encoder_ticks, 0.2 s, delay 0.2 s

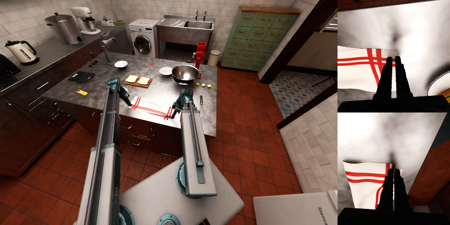R joints 30 8 9 19 -90 -77, 452 -311 24, 16 28 -95, -74 67 7, 2. L joints -16 154 155 8 -85 -29, 741 -69 15, 4 -16 -99, 71 70 -8, 6. Torso joints 661. Camera 26 -38 705, 54 -31 -78, -49 -87 0
2385,8,9,2260,1026,1174,2,1861,154,155,2141,1082,1721,6,661

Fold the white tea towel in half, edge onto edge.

2378,9,11,2259,1028,1181,5,1862,154,155,2140,1084,1721,8,660
